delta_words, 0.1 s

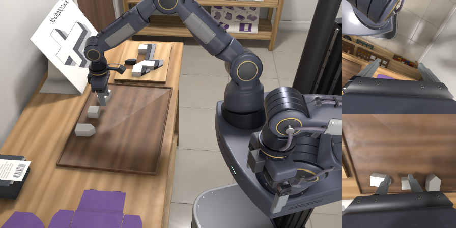R -268 855 989, 1 100 0, -6 0 -100, 51. L 198 634 433, 0 100 0, 26 0 -97, 110. Base. Camera 930, -1 69 72, 100 1 0

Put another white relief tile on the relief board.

R left 30 near 56 tipaway 0 L right 0 B500500500
